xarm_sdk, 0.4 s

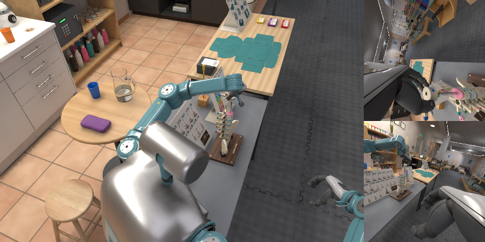R 491 -310 1118, -21 43 -88, 81 58 9, 53, tips 15 12 125, 24 81 125, 6 81 125. L 656 245 1106, -4 46 -89, -100 -9 0, 33, tips 15 -23 124, 23 -71 126, 6 -71 125. Base. Camera -142 -446 1988, 41 57 -71, 79 -61 -4
right.set_servo_cartesian([491.0, -309.9, 1118.4, 174.2, -28.0, 128.1])
right.set_gripper_position(474)
right.move_thumb(15.3, 12.3, 124.5)
right.move_index(23.7, 80.5, 125.3)
right.move_middle(6.1, 81.1, 125.0)
left.set_servo_cartesian([655.9, 244.8, 1105.7, -179.7, 27.7, -84.7])
left.set_gripper_position(289)
left.move_thumb(15.3, -23.2, 123.8)
left.move_index(23.5, -70.7, 125.5)
left.move_middle(6.2, -71.0, 125.2)
base.move(0.0, 0.0, 0.0)

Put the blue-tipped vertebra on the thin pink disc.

right.set_servo_cartesian([490.9, -309.6, 1118.5, 174.1, -27.9, 128.1])
right.set_gripper_position(472)
right.move_thumb(15.4, 12.2, 124.5)
right.move_middle(6.1, 80.5, 125.0)
left.set_servo_cartesian([649.5, 235.4, 1102.1, -180.1, 28.0, -82.2])
left.set_gripper_position(160)
left.move_thumb(15.9, -34.2, 121.8)
left.move_index(23.0, -65.9, 124.4)
left.move_middle(6.2, -65.7, 123.5)
base.move(0.0, 0.2, 0.0)
